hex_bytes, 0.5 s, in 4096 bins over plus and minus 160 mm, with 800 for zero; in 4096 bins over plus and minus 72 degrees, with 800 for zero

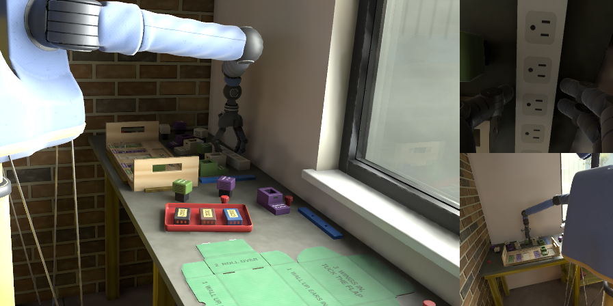R 32 621 2117, 0 100 0, 86 0 50, 61, tips 0 -42 176, 15 41 178, -15 41 178. Base. Camera 1518, 2 28 96, 100 -6 0

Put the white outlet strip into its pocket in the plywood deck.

800800800800800800C9880086780180079880180079A801800800800
